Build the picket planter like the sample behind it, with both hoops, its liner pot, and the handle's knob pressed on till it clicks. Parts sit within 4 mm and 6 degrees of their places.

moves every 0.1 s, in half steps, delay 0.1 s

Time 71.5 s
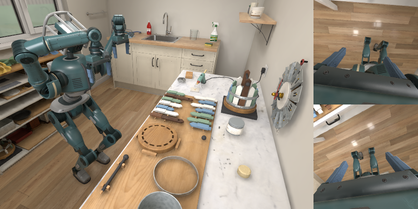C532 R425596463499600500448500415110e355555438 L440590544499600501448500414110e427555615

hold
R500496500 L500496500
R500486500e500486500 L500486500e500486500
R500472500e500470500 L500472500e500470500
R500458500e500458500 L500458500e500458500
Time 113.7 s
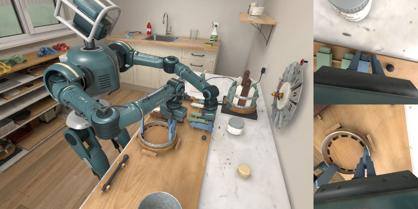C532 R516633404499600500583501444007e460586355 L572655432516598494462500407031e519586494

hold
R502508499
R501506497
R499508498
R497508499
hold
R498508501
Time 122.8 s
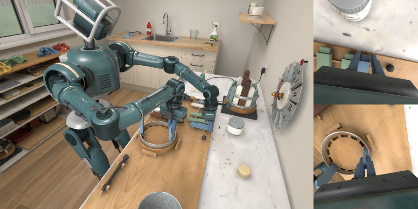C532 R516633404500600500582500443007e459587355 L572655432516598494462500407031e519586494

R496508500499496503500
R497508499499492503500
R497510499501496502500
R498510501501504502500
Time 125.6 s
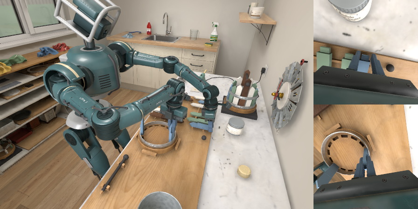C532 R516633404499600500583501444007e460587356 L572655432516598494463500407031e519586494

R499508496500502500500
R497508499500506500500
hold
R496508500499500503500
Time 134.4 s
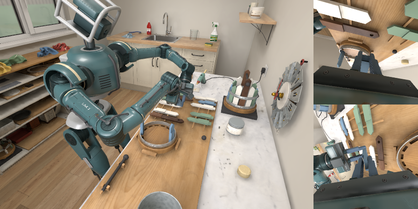C532 R525616443525576560472565429013e461597359 L529631452476577441593500463021e512583554

hold
hold
L501498502500500500522
hold
hold
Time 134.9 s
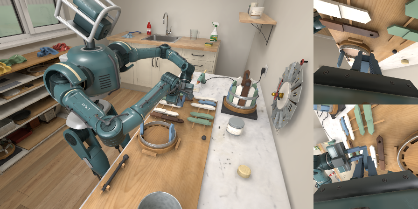C532 R525616443525576560472565429010e461597359 L529631453476577440593500463026e512583554

hold
R500500500
hold
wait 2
R489496487494490502500 L509484518501504497500
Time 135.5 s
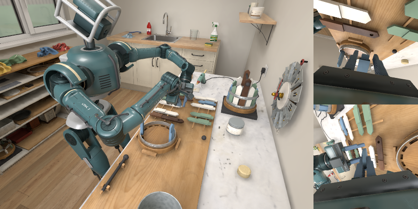C532 R525616443524576560472565429007e461597359 L529631453476577440593500463043e512583554

R474494476486478503500 L523472536504510494500
R459494477474462504500e509462501 L550484556510532481500
R449498484461448504500 L572510569515556466500
R442502488456438502500 L588528577518572457500e519490471
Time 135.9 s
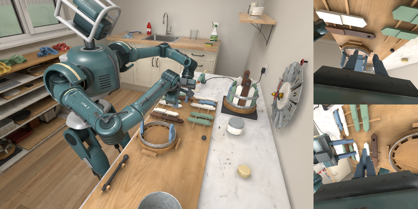C532 R519615439512584552487554417007e463590360 L536628462475582448585494448043e512581554

R434504491455436500500 L594536582521578453500e516488468
R425506490455436494500 L596538581522580453500
R418508489457434489500 L600538581522580451500
R407512482463428487500 L602536581522580451500
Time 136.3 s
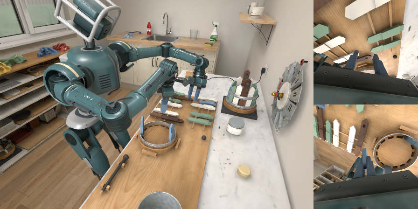C532 R504617437496597523530523408007e466582363 L556635478482595474539482410043e515580548

R401516476472422487500e490482485 L603536578522578451500
R406518468481426490500e474474467 L599536573522574453500
R426520464490438495500e467476459 L589538564519568456500
R470524467497462499500e472500468 L562542544514548469500e500508504
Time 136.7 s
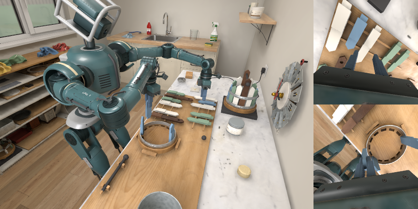C532 R484620431499600503576502435007e462578358 L577643494506599492481493402043e516582546

R510528470500484500500 L537540524508526482500e498508501
R521536481500496500500 L516524509
R512538493 L505512502501504497500
R504524499
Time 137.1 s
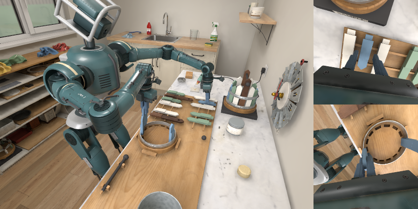C532 R485627426499600502583502445007e459581355 L584649499516599495463501407043e516583547

hold
hold
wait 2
R499498498 L500504500
R499498498498502501500 L500508500
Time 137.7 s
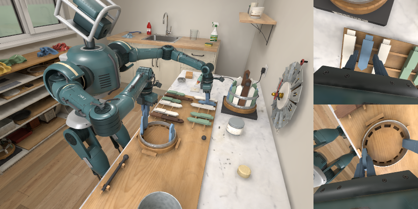C532 R485628426499600502583502444007e459582355 L584649499516599495463501407043e516583546

R499498496 L498510501
R499500496497502499500 L498510501
R499502496 L498512501
R500506500 L500512500
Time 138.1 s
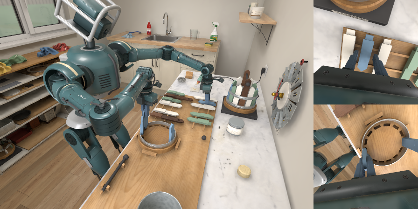C532 R485628425500600500582501443007e459581355 L584651499516599495463501407043e516584546

R500508500 L500510500
R500510500 L500510500
R500510500 L500510500
R500508500 L500510500
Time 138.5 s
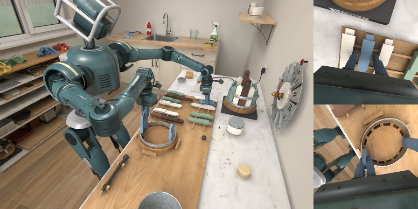C532 R485630425499600500582501443007e459583355 L584654499516599495463501407043e516585546

R500508500
R500510500
R500512500
R500510500
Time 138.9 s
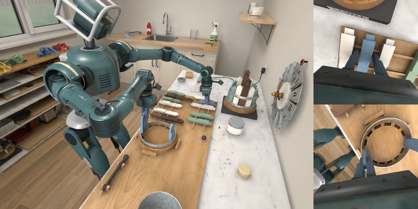C532 R485632425500600501582501443007e459584354 L584655499516599495463501407043e516585546

R500506500
hold
hold
R500500500500500500510 L500500500498500501478
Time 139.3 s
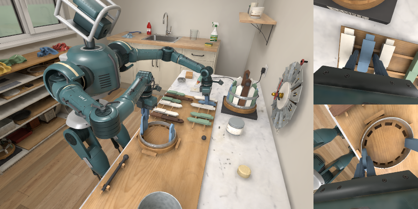C532 R485633425500600500582501443007e459584355 L584655499516599495463501407043e516585546

R500500500500500500508
hold
hold
hold
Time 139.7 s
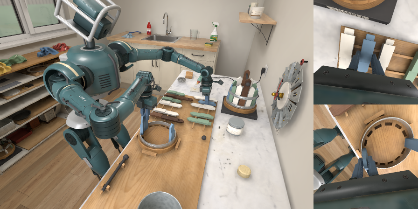C532 R485633425500600500582501443015e459584354 L584655499516599494463500407030e516586546

hold
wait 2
R500476500500500500509 L499476498500498500500
R502448499502502499500 L492450495499494503500
R512418504506512500500 L466432479493474516500
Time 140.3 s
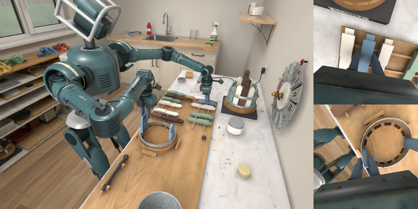C532 R485628425500600501582501443024e459582354 L583650499515599494464500407030e515584547

R526402507514526499500 L440430461488452530500e502470499
R546398514525548497500 L419434446483436539500
R562406517535566497500 L408440435481430544500
R572424519541574501500 L405448425481428546500
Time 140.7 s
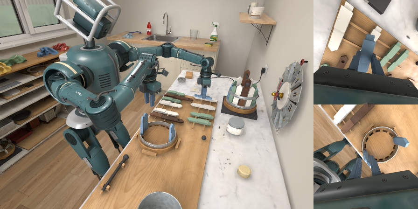C532 R494607428504598517560511421024e458574354 L568636488495599485508485401030e515579548

R574444519543574505500 L405452417481430544500e496492506
R574472520545574510500 L405460410482432541500e498492505
R574494520548572513500e495528493 L408464407482436541500e495496508
R572516519548566518500 L411468404483438539500
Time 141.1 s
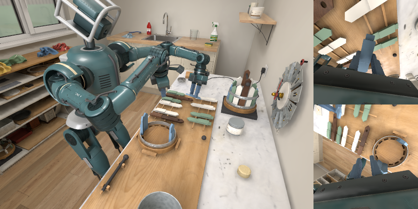C532 R510600432514589543510542410024e458578353 L548627470478591466558484420030e514578549

R568528514546560519500 L415470402482440537500
R552530512536548516500 L418478405483444534500
R535522508526532511500 L428480414486450531500
R517512504513516506500 L444484434490462523500
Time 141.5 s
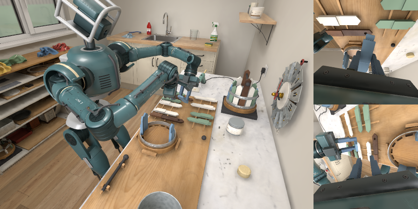C532 R521605435522577560474563427024e457586353 L531622451475581447587495452030e514579549

L463490454491474516500
L480496476495486508500
R500500500
hold
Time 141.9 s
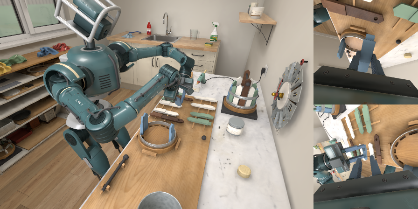C532 R522606435523576560471565429024e457587353 L526620445476577441593501463030e515579549

hold
hold
hold
R504510509
R507522519
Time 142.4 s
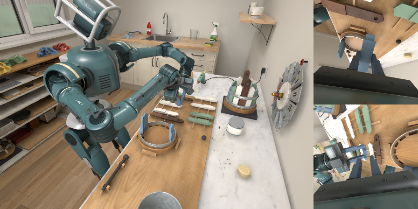C532 R522606435523576560472564429024e457587353 L526620445476577441593501463030e515579549

R511534528
R512538532
R510534526
R507524519
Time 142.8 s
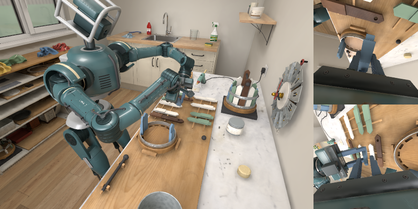C532 R524614441523577560472564429024e460590357 L526620445476577441593501463030e515579549

R504514509 L500498500
hold
hold
R500498500500500500476
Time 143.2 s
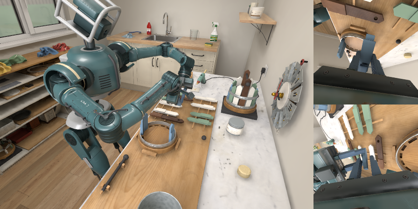C532 R525615442523576560472564429024e461591357 L526620445476577441593501463030e515579549

hold
hold
hold
hold
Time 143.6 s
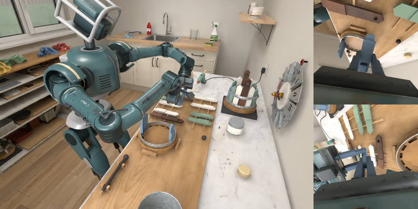C532 R525615443523576560472564429007e461591357 L526620445476577441593501463030e515579549

hold
L500500500500500500513
hold
hold
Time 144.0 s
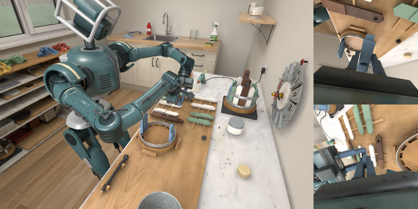C532 R525615442523576560472564429007e461591357 L526620445476577441593500463043e515579549

hold
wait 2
R496498484495510504500 L510486515501504497500
R494494468490524508500 L522476530503512492500e495482508
R497494460481540512500e492454486 L542494535509536479500
